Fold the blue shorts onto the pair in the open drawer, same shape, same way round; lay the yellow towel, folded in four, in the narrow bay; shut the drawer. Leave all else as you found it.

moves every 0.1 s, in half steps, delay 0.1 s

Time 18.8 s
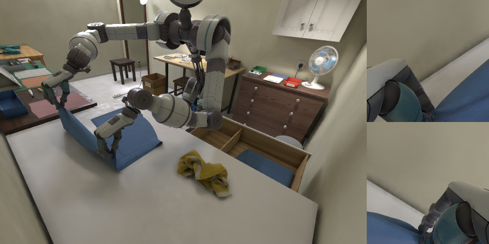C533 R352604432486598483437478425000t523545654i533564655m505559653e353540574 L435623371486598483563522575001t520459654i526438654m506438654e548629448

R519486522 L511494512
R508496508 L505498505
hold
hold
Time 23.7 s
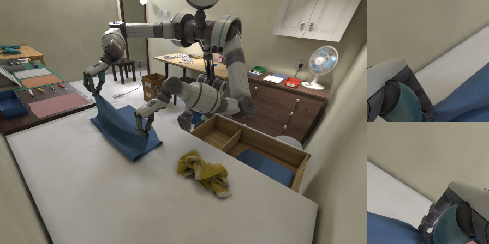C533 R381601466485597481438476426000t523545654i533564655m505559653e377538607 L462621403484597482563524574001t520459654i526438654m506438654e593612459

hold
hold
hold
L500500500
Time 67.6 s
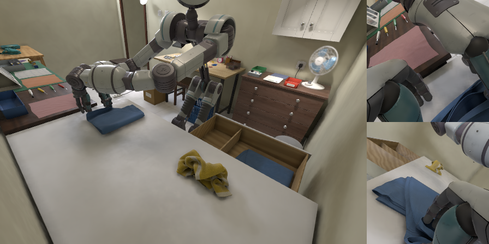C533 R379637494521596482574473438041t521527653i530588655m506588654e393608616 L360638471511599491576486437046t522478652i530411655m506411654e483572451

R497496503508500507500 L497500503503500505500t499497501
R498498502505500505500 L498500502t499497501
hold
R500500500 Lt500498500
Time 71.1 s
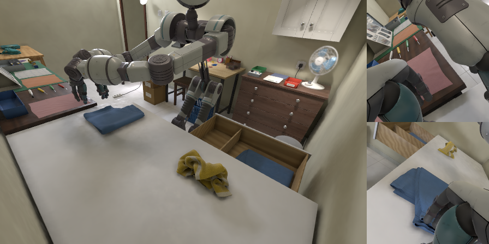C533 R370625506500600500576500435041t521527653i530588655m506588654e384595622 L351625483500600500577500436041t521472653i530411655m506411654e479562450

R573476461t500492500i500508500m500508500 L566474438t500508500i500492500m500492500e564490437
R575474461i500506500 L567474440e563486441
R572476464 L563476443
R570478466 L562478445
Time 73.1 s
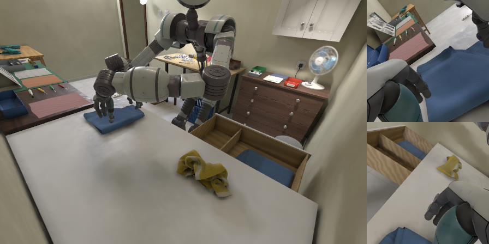C533 R433621473500600500576501435058t521519653i530597655m506597655e394611588 L409622433499600501577501436058t521481653i530403655m506403654e539562416

hold
hold
L502500498
R502500500 L502500498
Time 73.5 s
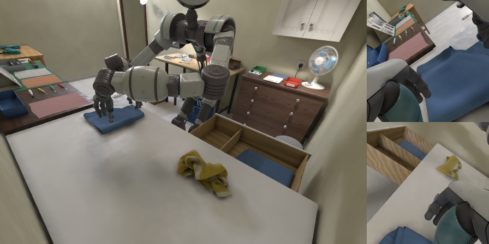C533 R433622473500600500576500435058t521519653i530597655m506597655e394612588 L409622433500600500577501436058t521481653i530403655m506403654e538562416

hold
hold
hold
R507518494503500503500 L500518502500500502500
R512536491505500505500 L499536504503500503500
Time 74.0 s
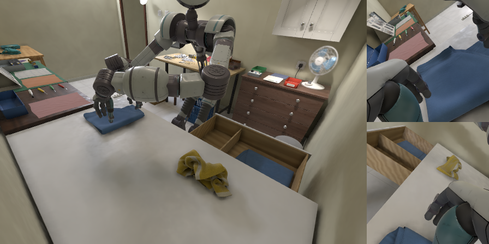C533 R433622473500600500576500435058t521519653i530597655m506597655e394612588 L409622433500600500577501436058t521481653i530403655m506403654e538562416

R518546490506500507500 L499546504505500505500
R516542488506500507500 L498544502506500507500
R518542490506500507500 L499544504506500507500e508528508
R516542490506500507500 L499544506506500507500e508528508
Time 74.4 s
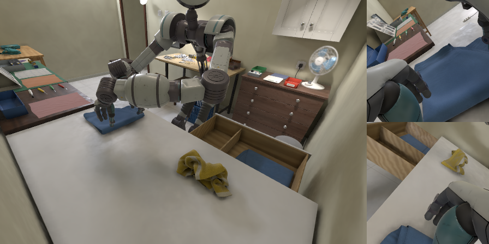C533 R436630471495600504576506436058t521519653i530597655m506597655e396614585 L408630433496600503577505436058t521481653i530403655m506403654e539568417

R509534496 L499532504e503520505
R504522499 L500526502
R500516500 L498516500
R500516500 L500516500
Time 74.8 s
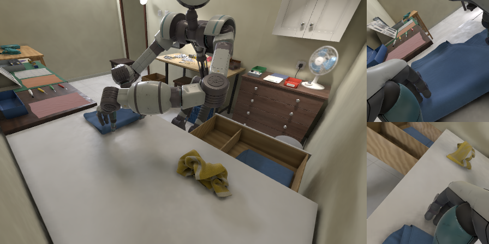C533 R438637470492599507576510436058t521519653i530597655m506597655e398615584 L408637434493600506576509436058t521481653i530403655m506403654e540572419

R500518500 L502518500
R500516500 L500518500
R500516500 L500518500
R498516500 L500516500
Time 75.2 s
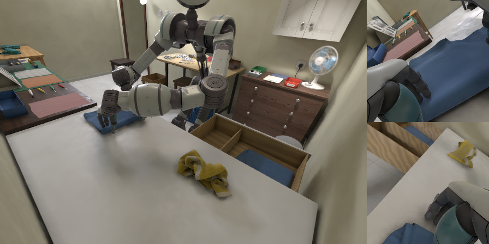C533 R438640470493599507576510436058t521519653i530597655m506597655e399616585 L408641435493600506576509436058t521481653i530403655m506403654e540574419

hold
R500504500 L500504500
hold
hold
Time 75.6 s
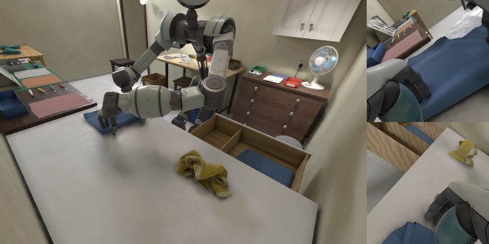C533 R438642470493600506576510436057t521519653i530597655m506597655e400617585 L408643435493600506576509436057t521481653i530403655m506403654e540575420

hold
hold
Rt501499500 L498502500
Ri501501500
Lm500500501
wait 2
R500506502t500503500i500497500m500496500 L500504500t500495500i500504500m500503500
R500508502t500505500i500495500m500495500 L498508500i500505500m500506500
Rm500495500 L498508500t500495500i500505500
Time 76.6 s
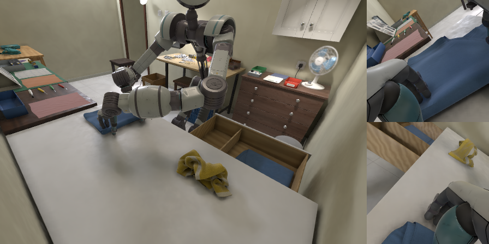C533 R438642470493600506576510436057t522519653i530597655m506596655e400617585 L408643435493600506576509436056t521480653i530404655m506403655e540576420

R498508502t500504500i500495500m500495500 Lt500496500i500505500m500506500
R497508503t500504500i500495500m500495500 L500506500t500496500i500505500m500506500
Rt500504500i500495500m500495500 Lt500496500i500505500m500506500
Rt500504500i500495500m500495500 Lt500496500i500505500m500506500
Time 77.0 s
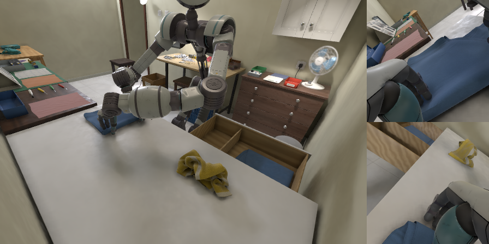C533 R438642470493600506576509436048t521522653i530593655m506589655e400617586 L408643435493600506576510436044t521474653i530409655m506410655e539576420

R496508501t500505500i500495500m500495500 L498506498t500496500i500505500m500506500
Ri500495500m500495500 Lt500496500i500506500m500506500
R497506503t501505500i500495500m500495500 Lt500495500i500506500m500506500
Rt500506500i500495500m500495500 L500508500t500495500i500506500m500507499
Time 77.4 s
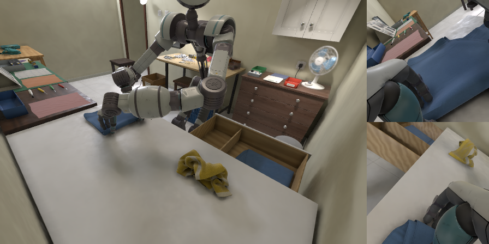C533 R438642470493600506576509436039t521525653i530588655m506583655e400617586 L407643435492600506576510436034t521470653i530414655m506415655e539576420

R496506501i500495500m500495500 L500508500t500495500i500506500m500507500
Rt501506500i500495500m500495500 L500508500t500495500i500507500m500506500
R498506500t501507500i500495500m500494500 Lt500495499i500507499m500506499
R498506500t500503500i500495500m500494500 L500508498t500494499i500508499m500501499
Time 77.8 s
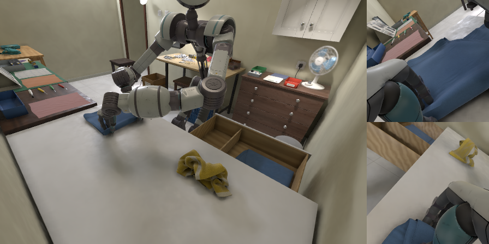C533 R437642470492600506576510436030t521529654i530582655m506577655e399617586 L407643436492600506576510436024t522465654i530420655m506421655e539576420

R498506500i500495500m500494500 Li500503499
R498506500i500495500m500494499 L498508500t500498500
R498506500500500500500i500494500m500494499 Lt500491498i500508498m500505499
Ri500494500m500494500 Lt501482494i500515495m500508497
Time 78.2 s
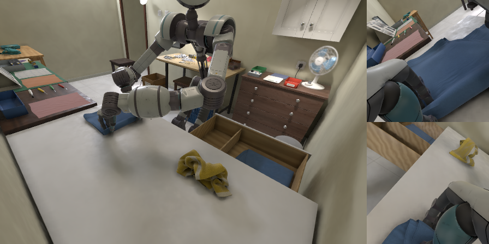C533 R437642471492599507576510436023t521530654i530575655m506571655e399617586 L407643436493600506576510436020t522463653i530422655m506422655e539576420

R498506500i500494500m500494500 L498508500t502474491i500519493m500510496
R497506503t500501499i500494499m500493499
Ri500493500m500493499 Li499514495
Ri500494500 Lt503484494m501506498
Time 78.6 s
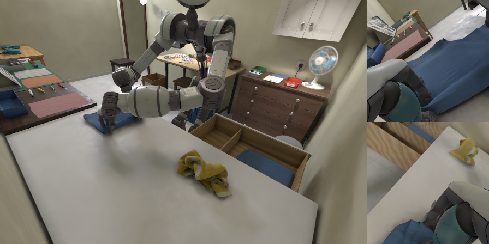C533 R437642471492599507576511436016t521530654i530569655m505566656e399617586 L407643436493600506576509436005t521453651i530428653m506427653e538576420

Ri500493499m501498499 L498508500
Rt501510499i500494498m501495498 Lt503484494i500515495m501507498
Rt502521496i499489495m501492496 Lt503483494m500507498
Rt503529493i499485493m501489495
